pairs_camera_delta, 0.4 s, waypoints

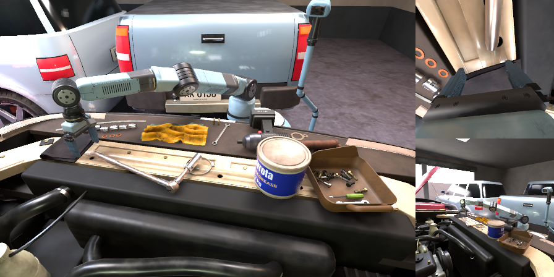R -475 31 896, 0 83 56, -31 54 -79, 89. Camera 562, -1 -81 -59

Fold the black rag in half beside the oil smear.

position x=+3 y=-44 z=-28 rotation rx=-1.1 ry=-1.6 rz=+1.0 grip=+5
